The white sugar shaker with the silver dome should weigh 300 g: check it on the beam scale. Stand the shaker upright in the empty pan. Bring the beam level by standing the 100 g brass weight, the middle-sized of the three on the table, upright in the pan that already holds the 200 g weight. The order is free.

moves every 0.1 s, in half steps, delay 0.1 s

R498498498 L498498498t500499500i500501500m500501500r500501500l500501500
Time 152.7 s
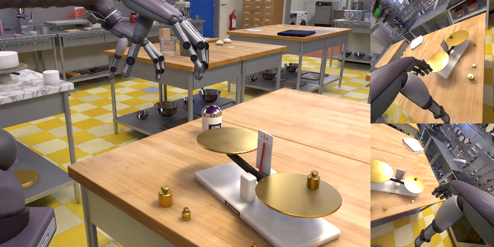C520 R490536420500600500600500501114t515476637i521609641m504609641r487610636l472611618e407507347 L464559510500600500400500499114t515524637i521391641m504391641r487390636l472389618e354511478

L503500506500498500500t500496502i500505500m500505500r500505500l500504502
L509506519498496498500t500492502l501508502
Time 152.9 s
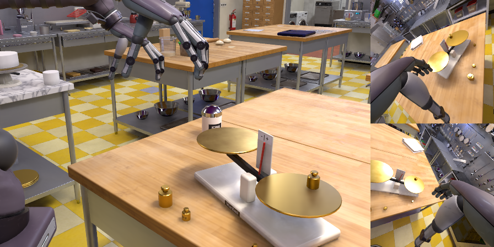C520 R490536420500600500600500501114t515476637i521609641m504609641r487610636l472611618e407507347 L464559510500600500400500499114t515523638i521392641m504391640r487391636l472390619e354511478

L521516541495490497500i500505500m500505500r500505500
L533526566493482495500t500495501i500505500m500505500r500505500
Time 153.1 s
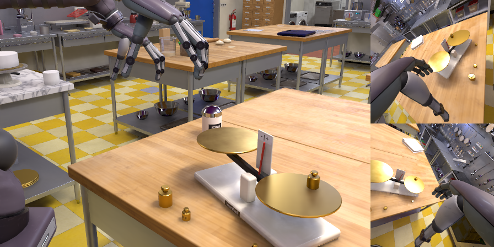C520 R489536420500600500600500501114t515476637i521609641m504609641r487610636l472611618e408507347 L466559512500600499400500497109t515519639i521395641m504395640r488395636l473396621e355511478

L545536588491474493500t500500501i500501500m500501500r500505500
L553542603490468491500t500490503i500505501m500503500r500503500
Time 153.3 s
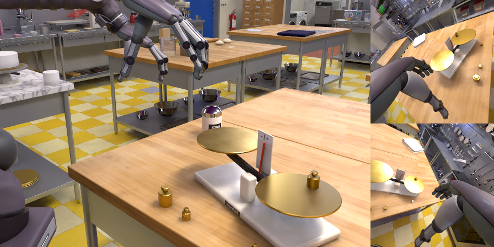C520 R489536420500600500600500501114t515476637i521609641m504609641r487610636l472611618e408507347 L469562518502600497400501492103t515516640i521399641m504398640r488398636l473398621e358510479

L554546609488462490500t500499500i500502500
L555548611488460488500t500491502i500507500m500504500
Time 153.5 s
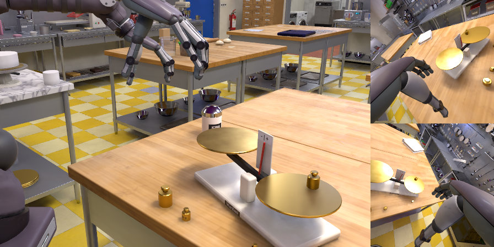C520 R490536420500600500600500501114t515476637i521609641m504609641r487610636l472611618e407507347 L474566527504600494402503482097t515512641i521401641m504399640r488400636l473398620e364509481

L552546609486458486500t500479503i500513500m500507500
L550546607486456486500t500501500i500502500m500501500
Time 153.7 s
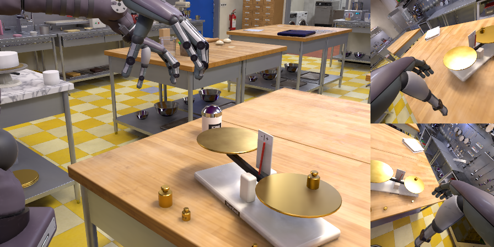C520 R490536420500600500600500501114t515476637i521609641m504609641r487610636l472611618e407507347 L478569534507599491404505473095t515512641i521403641m504401640r488400636l473398620e372509484

L549544603486456486500t500512496i500493500m500497500
L547542602486456488500m500496500
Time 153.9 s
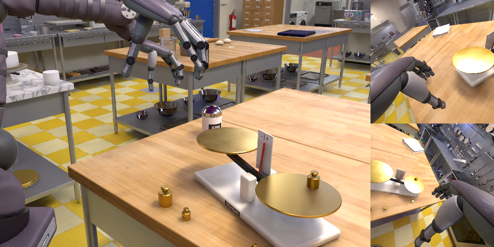C520 R490536420500600500600500501114t515476637i521609641m504609641r487610636l472611618e407507347 L484574546514598487410507457084t515504643i521408641m504403640r488400636l473398620e379509487

L547540600486456488500
L545540600486456488500
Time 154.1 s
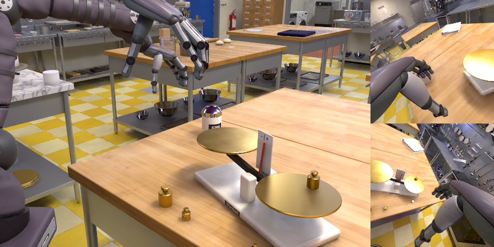C520 R490536420500600500600500501114t515476637i521609641m504609641r487610636l472611618e407507347 L489578555519597484416508446098t515514640i521401641m504401640r488400636l473398620e386510489

L546540598488456486500t500501500
L545540600488456486500
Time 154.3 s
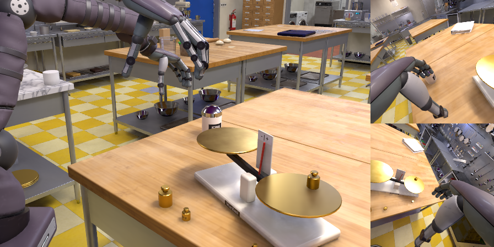C520 R490536420500600500600500501114t515476637i521609641m504609641r487610636l472611618e407507347 L492581561523596483422507437099t515515639i521401641m504401640r488400636l473398620e394512492

L547540602488456486500
L548542606486456488500
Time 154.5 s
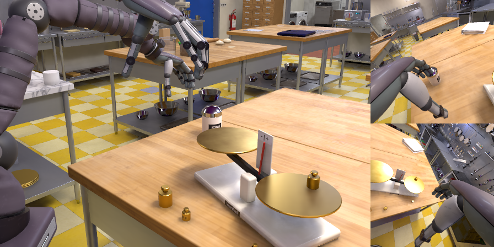C520 R490536420500600500600500501114t515476637i521609641m504609641r487610636l472611618e407507347 L498585572530594482434507425100t515516640i521401641m504401640r488400636l473398620e401515496

L552544607486458488500
L552544609486460488500
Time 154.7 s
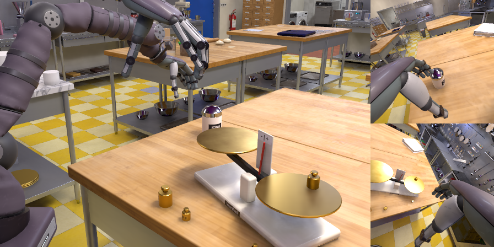C520 R490536420500600500600500501114t515476637i521609641m504609641r487610636l472611618e407507347 L501588579534592482442506419100t515516640i521401641m504401640r488400636l473398620e409520499

L552544605488462488500
L549542599490466489500
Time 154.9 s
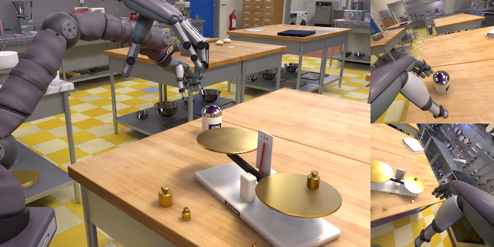C520 R490536420500600500600500501114t515476637i521609641m504609641r487610636l472611618e407507347 L507593592541590483455503411100t515516640i521401641m504401640r488400636l473398620e417526504

L544534582492474491500
L534526561495480495500
